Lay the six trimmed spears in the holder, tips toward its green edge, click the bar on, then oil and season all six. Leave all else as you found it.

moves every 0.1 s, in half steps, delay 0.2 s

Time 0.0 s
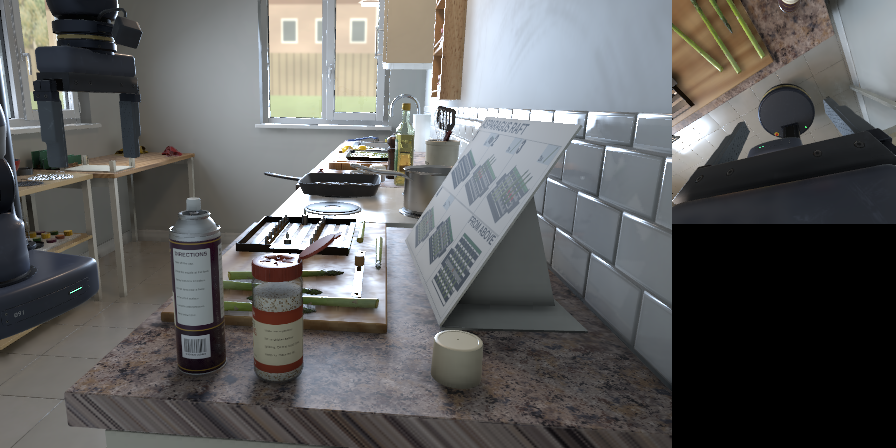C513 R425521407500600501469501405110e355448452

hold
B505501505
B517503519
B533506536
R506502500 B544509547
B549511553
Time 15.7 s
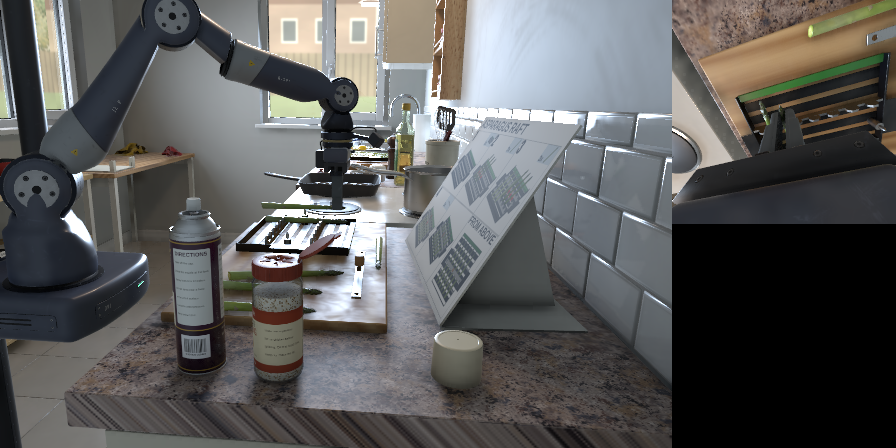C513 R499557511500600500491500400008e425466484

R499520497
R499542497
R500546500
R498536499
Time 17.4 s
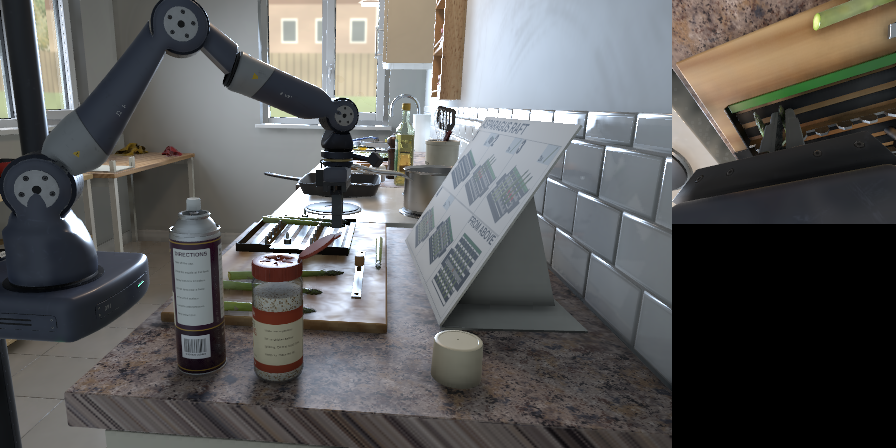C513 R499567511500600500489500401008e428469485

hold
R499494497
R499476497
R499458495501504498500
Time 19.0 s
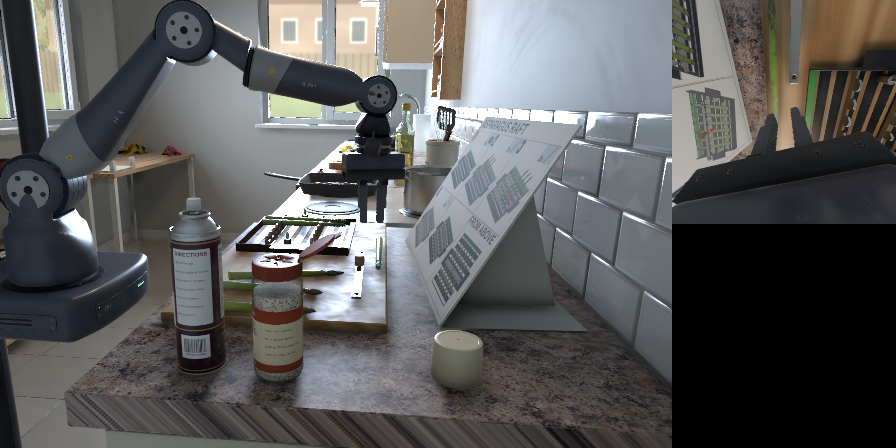C513 R517557482499600500401499486022e436474472

R503498490500512500500
hold
hold
hold
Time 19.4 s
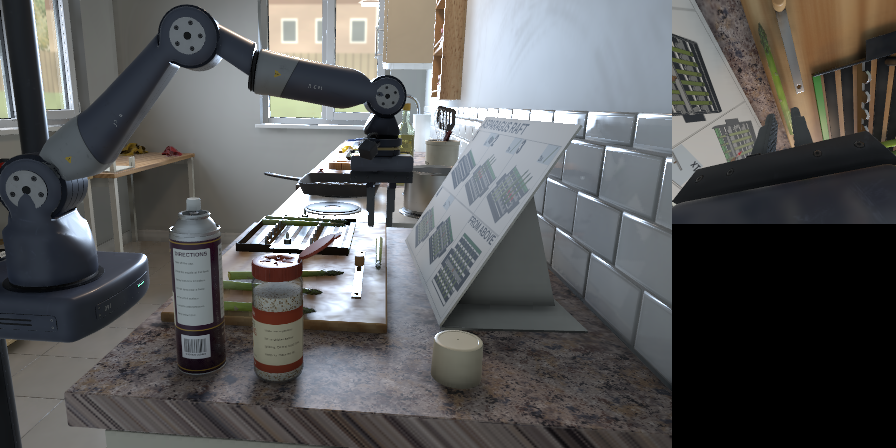C513 R520557477500600500400500508022e438476470

R498518499
R496538500500498500500
R496548500
R498548499
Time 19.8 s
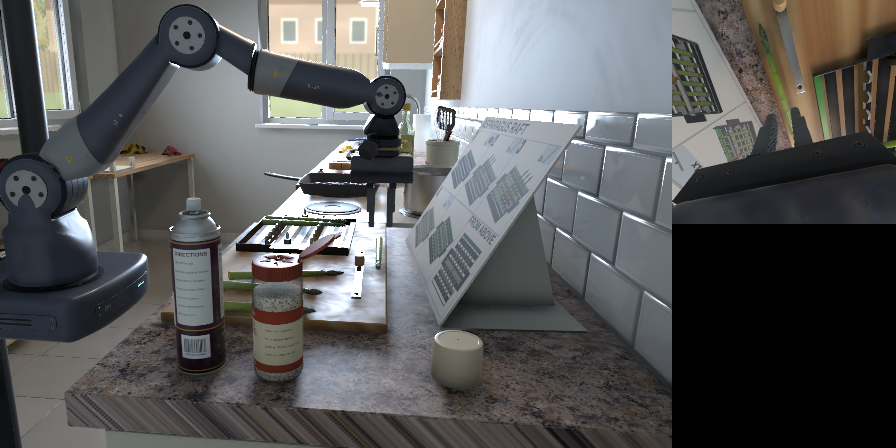C513 R520559477500600500400500508022e439476470

R498536499
R498520499
hold
R498500499
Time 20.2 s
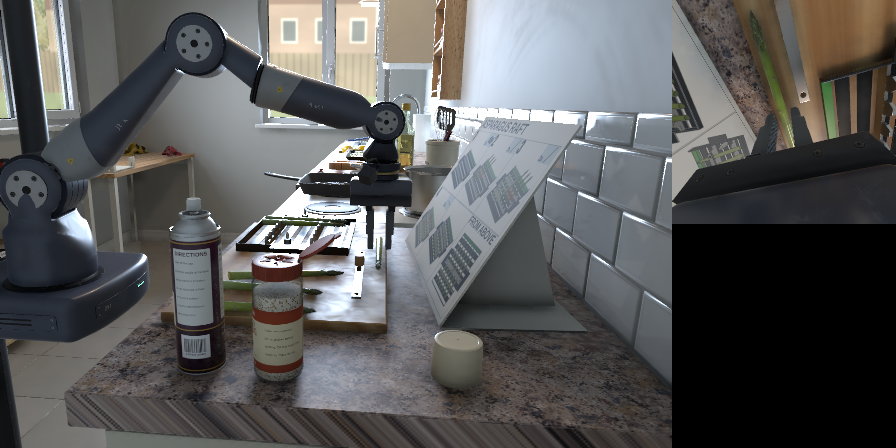C513 R520569477500600500400500508022e441479470

hold
hold
R498498499500500500487
hold
hold
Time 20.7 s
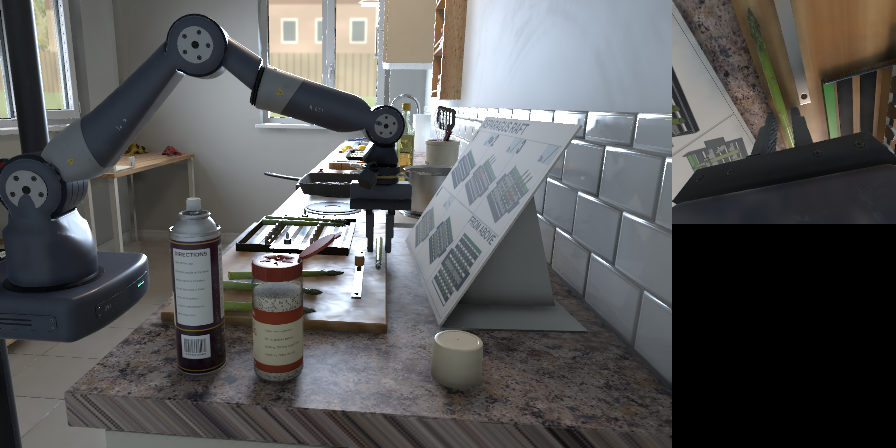C513 R520570477500600500400500508022e441479470

hold
R497486498
R497462498
R488442504500492500500
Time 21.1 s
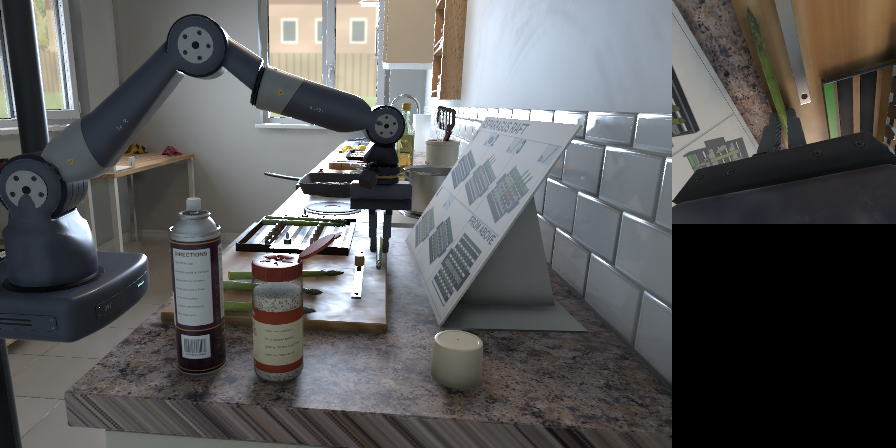C513 R520570477500600500400500508012e441479470

R476438513500478500500
R453454527500456500500
R426478544500432500500
R405494559500412500500
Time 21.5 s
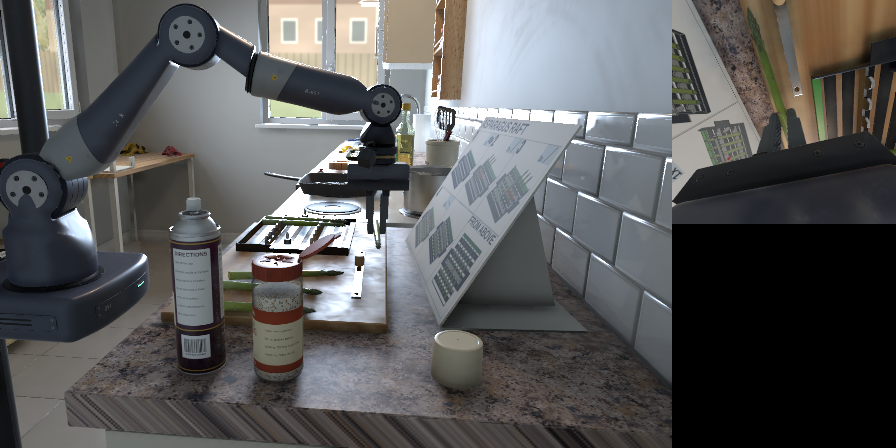C513 R517560478500600500400500500012e437474470

R395498565499400502500
R392498565499396502500
R399500562500402500500
R409500557500414500500
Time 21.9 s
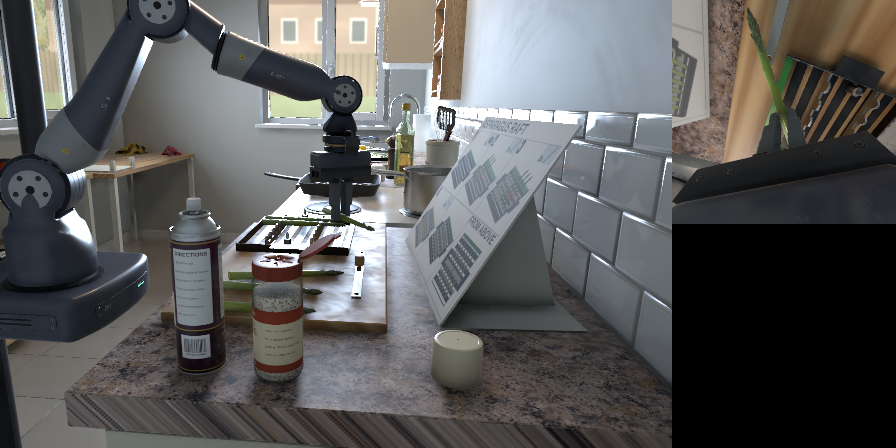C513 R498557490500600500420500441012e422462475

R424498545499430502500
R445498532501448503500
R464500520501466503500
R479500511500480500500
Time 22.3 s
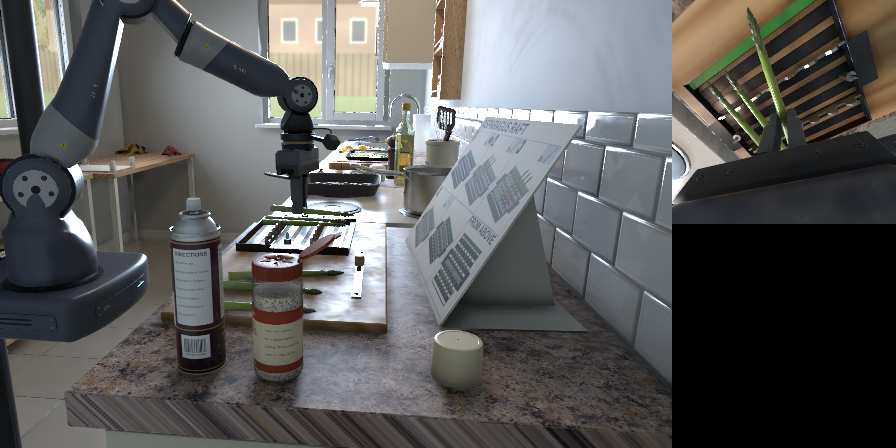C513 R478557502501600499473500404012e409455478

hold
R498498499
hold
R498498499502500501500
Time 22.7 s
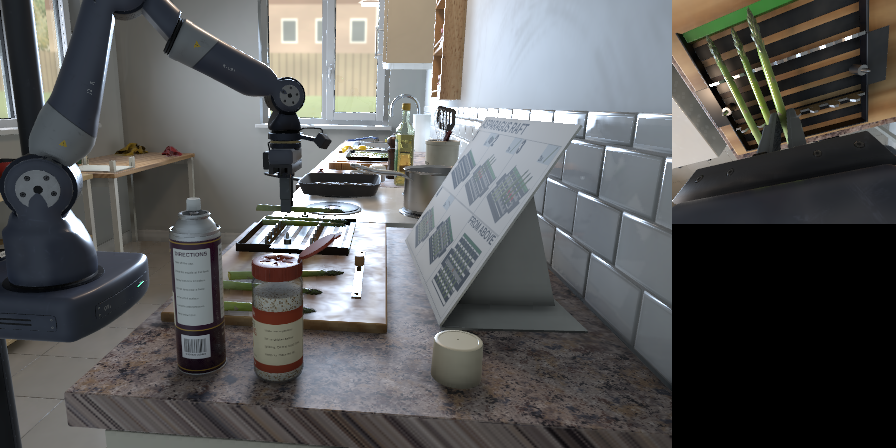C513 R473557506501600500490500401012e406454479

hold
hold
R501520498
R502542497
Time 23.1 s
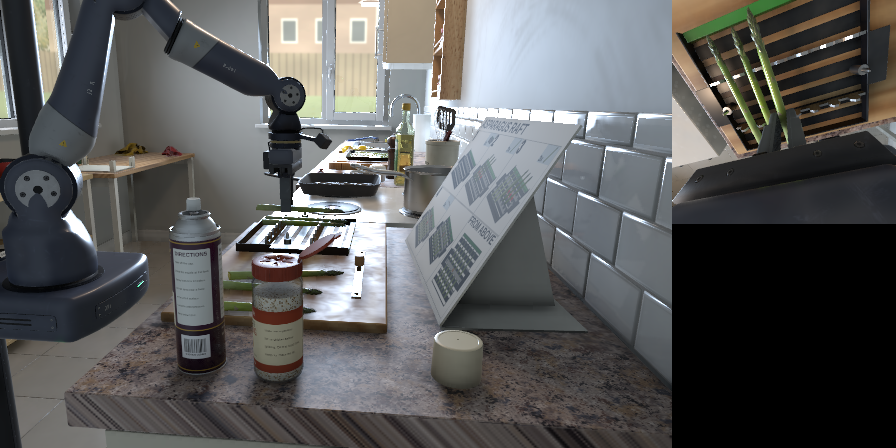C513 R473557506500600500490500401012e406454478

R500546496
R499534497
R498520499
hold
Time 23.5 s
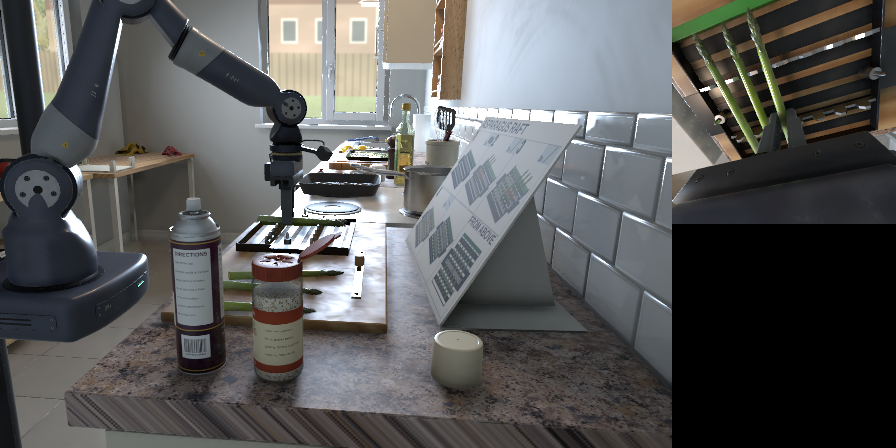C513 R474564505500600500490500401012e409456480

hold
R498498499500500500510
hold
hold
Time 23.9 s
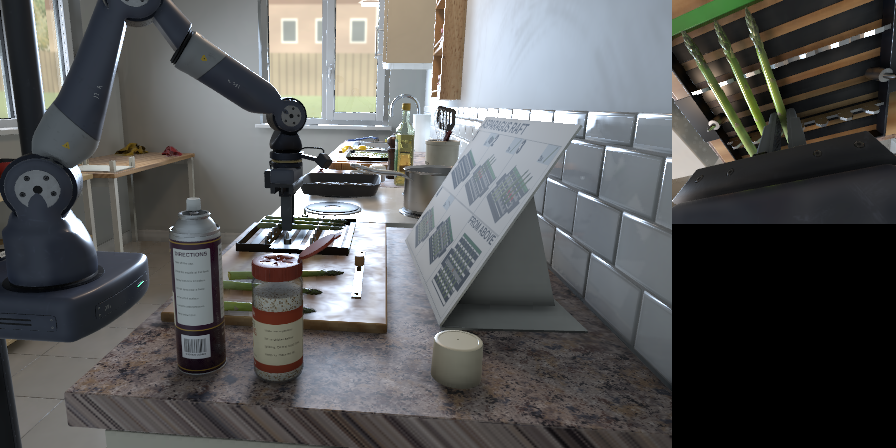C513 R473567505500600500490500401011e411456480

hold
R499496497
R498476496
R497454489
R498452461500496500500
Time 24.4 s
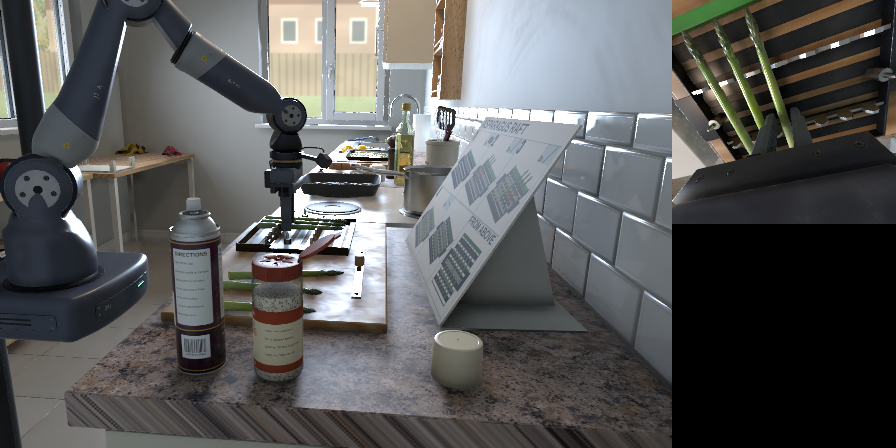C513 R473566505500600500490500401022e411456480

R499462429500492500500
R497480397500490500500
R496494376500488500500
R497500367497486501500
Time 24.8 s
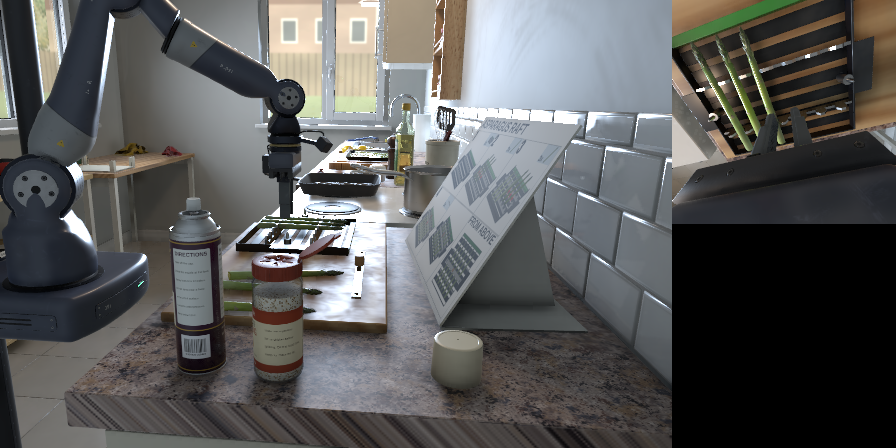C513 R473557497500600500493500400022e405453475

R497500362497486501500
R498502365498486499500
R497502367498486499500
R497502381497486501500
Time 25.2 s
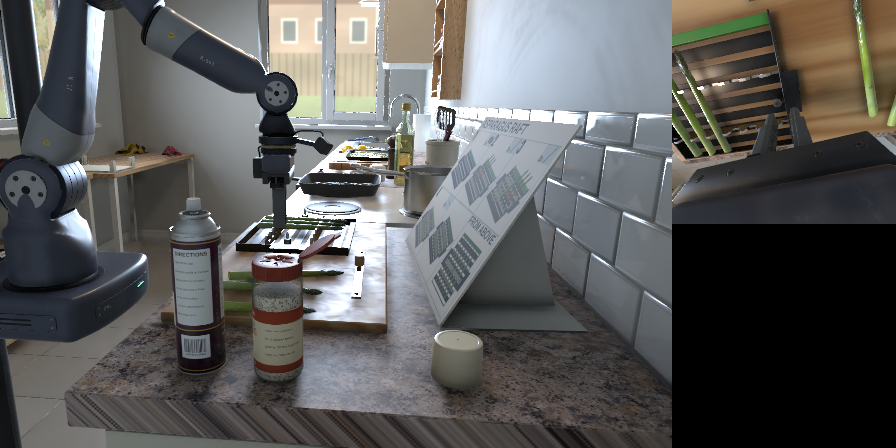C513 R473557469500600500503500400022e402452466

R499500398499488502500
R499500429
R498500454498496499500
R499500478
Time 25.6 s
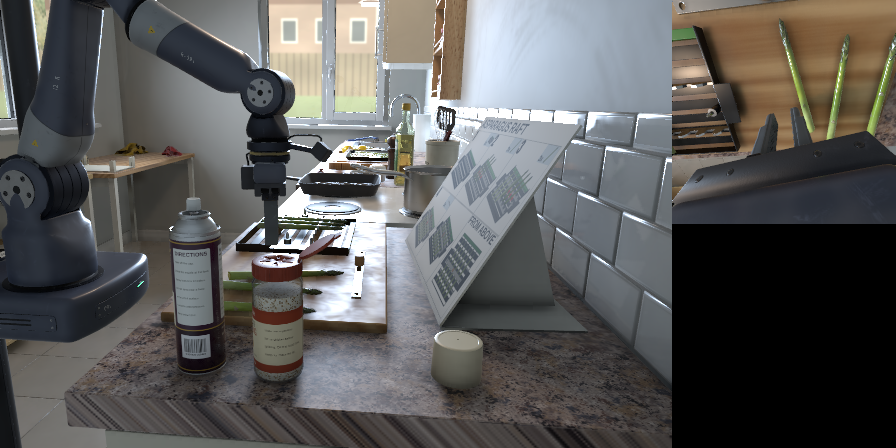C513 R473557444500600501513501401022e404452458

hold
hold
hold
hold
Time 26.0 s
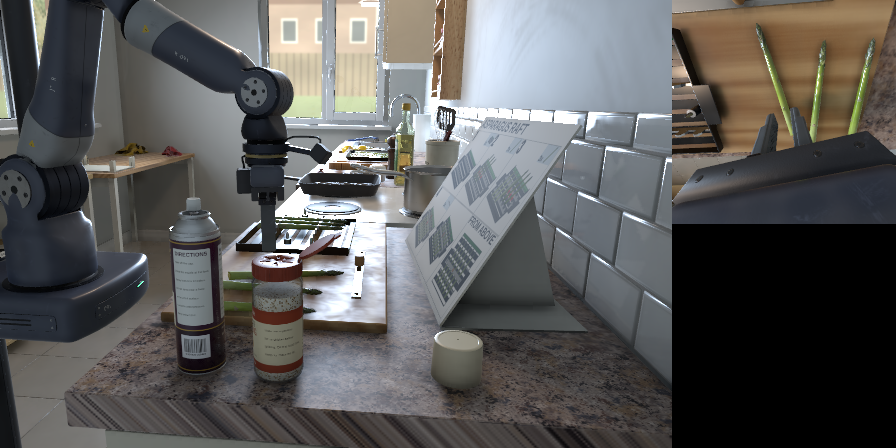C513 R473557438500600500515500401022e404453456

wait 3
R500520500
R500540500
R500548500
R498546499500498500500
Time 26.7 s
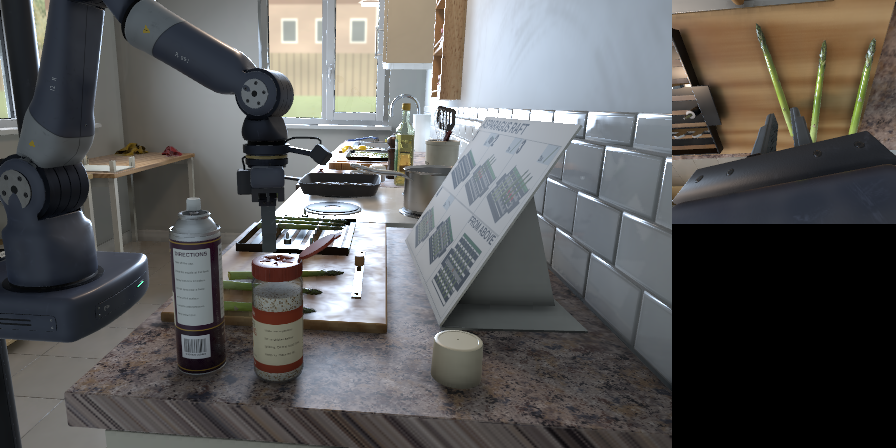C513 R473559438500600500515500401022e405453456

R498536499
R498520499
R498508499
hold
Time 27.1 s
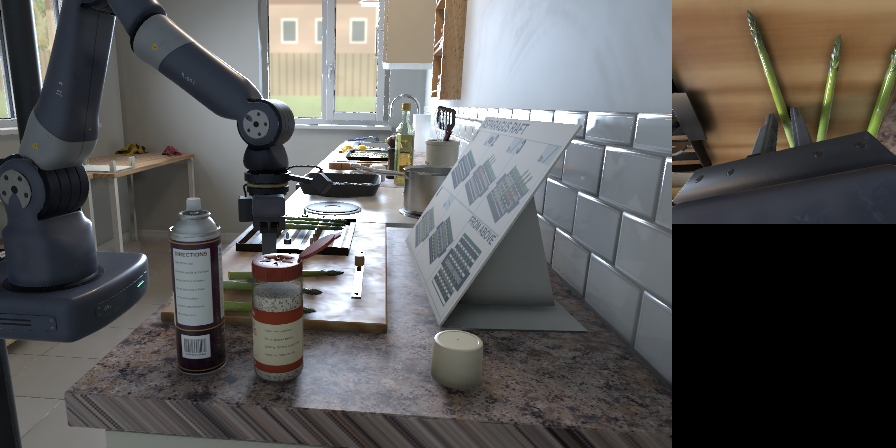C513 R473569438500600500516500401022e410456454

hold
R500500500500500500488
hold
hold
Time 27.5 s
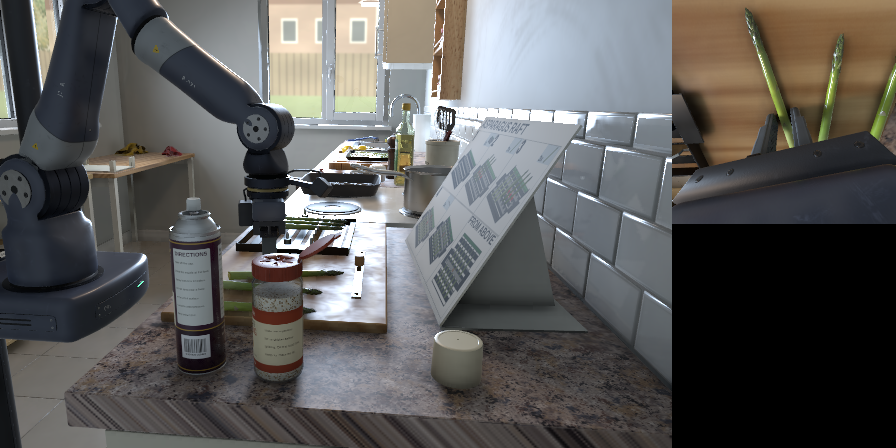C513 R473570438500600500515500401022e411456454

hold
R498488499
R498468499500500500497
R499448509500502500500
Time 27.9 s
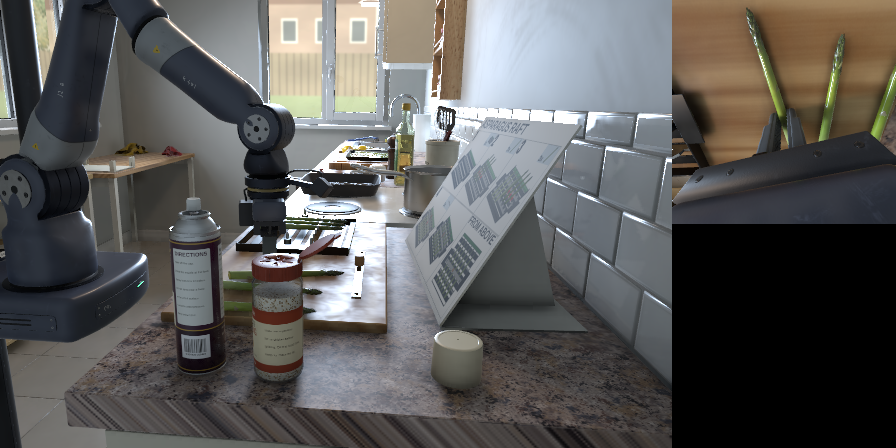C513 R473570438500600500515500401012e411456454

R499438528500504500500
R497450559500508500500
R499476593500512500500
R499494617500514500500
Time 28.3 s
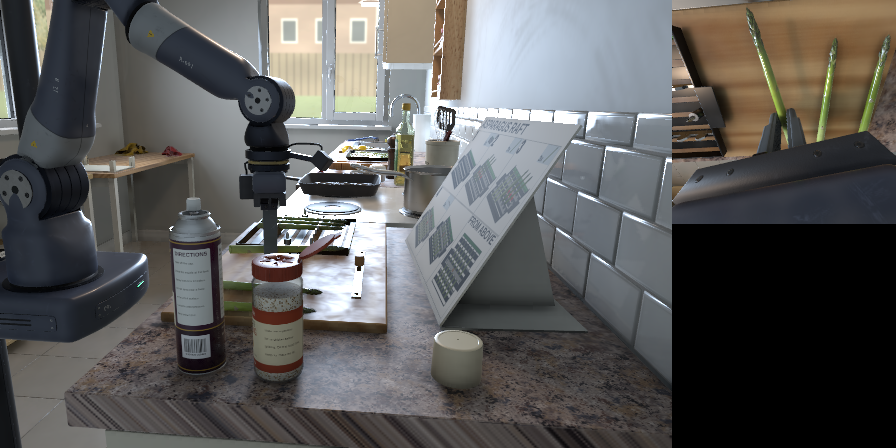C513 R473558442500600500513500401011e405453456

R498500626500514500500
R499500628501516498500
R500500627503516499500
R500500619503514499500
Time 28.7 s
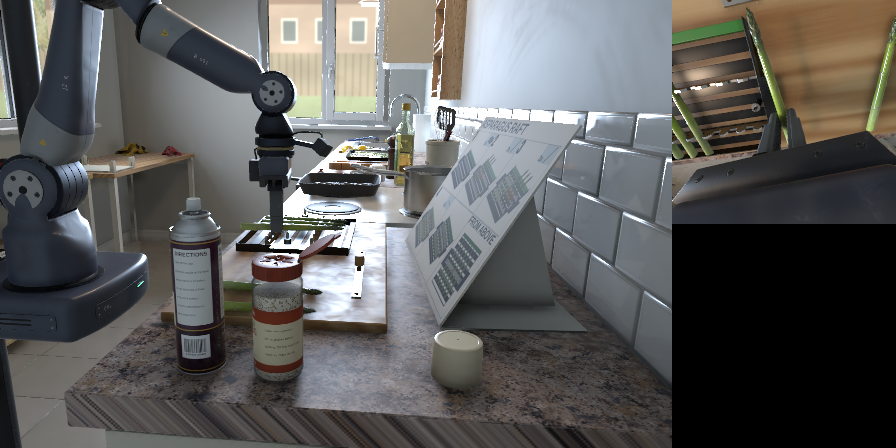C513 R473557468500600499503499400011e402451465

R499500602503512499500
R499500579502510501500
R500500554502506501500
R499500528501504498500
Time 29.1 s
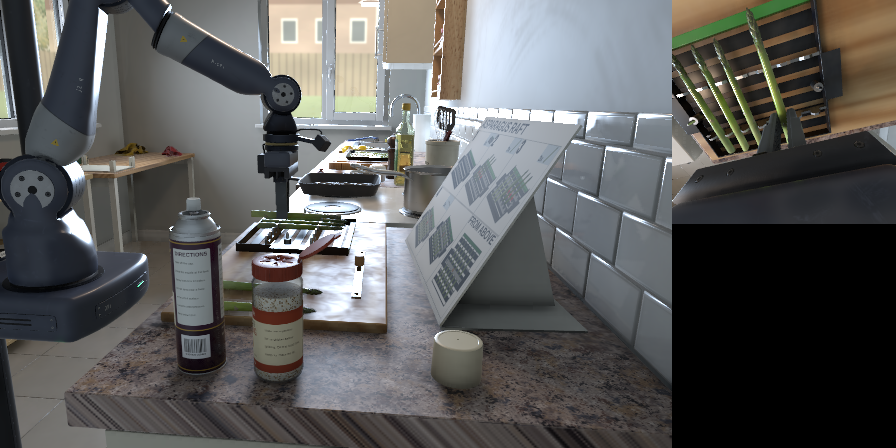C513 R473557492500600500492500400011e403452473

R499498509501502498500
hold
hold
hold
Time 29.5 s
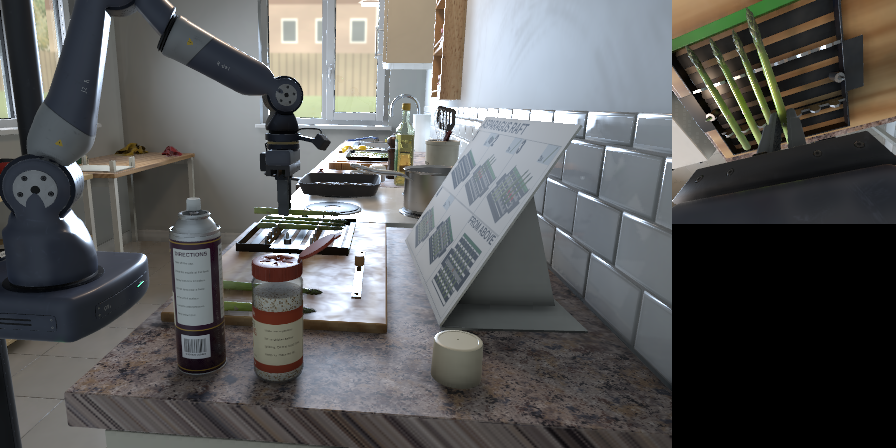C513 R473557498500600500490500401011e404453476

hold
hold
R498500496
hold
R499498497
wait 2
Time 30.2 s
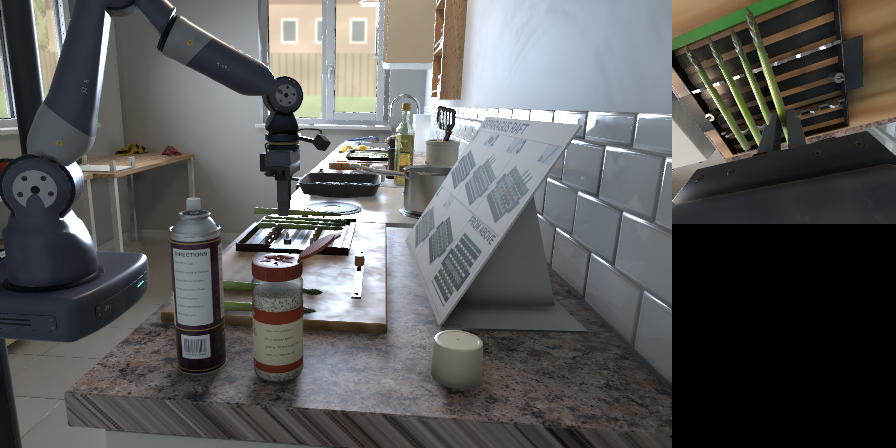C513 R473557497500600500490500401011e404453475

R499520497
R501540498
R501544498
R499536497
R498518499
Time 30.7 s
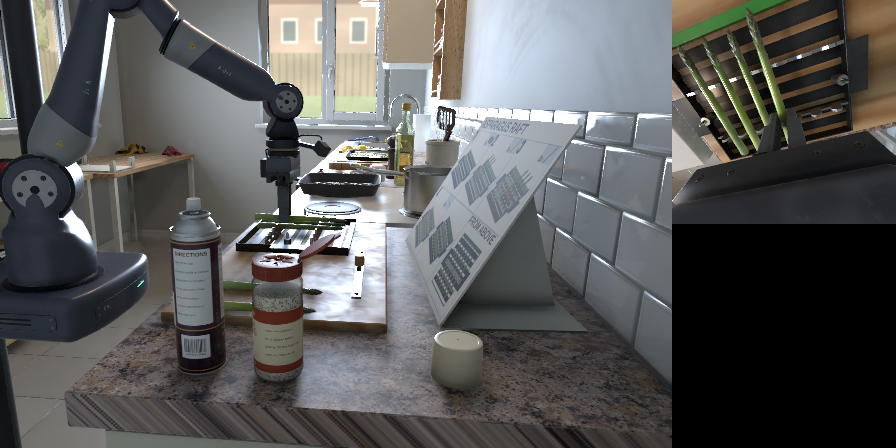C513 R473561497500600500490500401011e407454476

R498504499
hold
hold
R498500499500498500510
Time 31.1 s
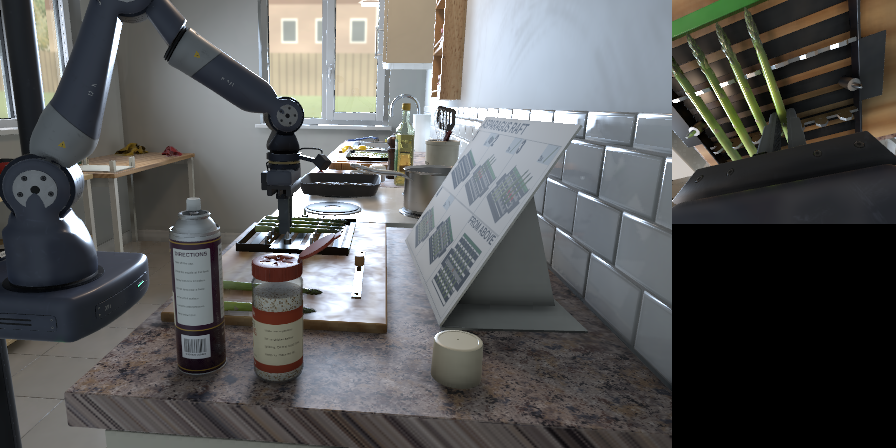C513 R473566497500600500490500401011e409455477

hold
hold
hold
R499486497
R499468497
